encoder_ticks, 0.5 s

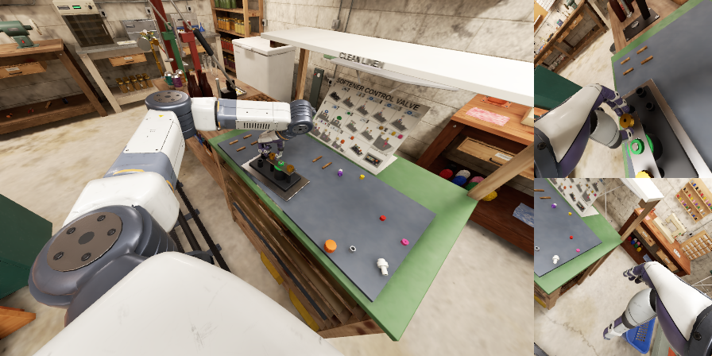R joints 72 111 -22 139 -68 86 -141, 289 -345 1195, 0 0 -100, 100 0 0, 96, tips 15 -12 123, 21 106 124, 4 106 125, -13 107 122, -28 104 102. L joints 90 51 -95 99 62 -110 130, 549 352 964, 0 0 -100, -8 -100 0, 28, tips 14 -25 124, 24 -68 126, 6 -68 125, -10 -40 66, -22 -39 59. Torso joints 690. Base. Head 37 47. Camera 113 48 1402, 54 41 -73, 60 -80 0
2867,3309,1793,3634,1272,3028,439,96,15,-12,123,21,106,124,4,106,125,-13,107,122,-28,104,102,3069,2624,967,3176,2751,792,3532,28,14,-25,124,24,-68,126,6,-68,125,-10,-40,66,-22,-39,59,690,0,0,2048,2469,2583

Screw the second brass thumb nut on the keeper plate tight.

2868,3309,1792,3635,1272,3028,439,96,15,-12,123,21,106,124,4,106,125,-13,107,122,-28,104,102,3113,2630,907,3190,2768,829,3526,4,16,-45,119,22,-54,123,6,-56,122,-10,-40,64,-21,-39,57,691,0,0,2048,2468,2583
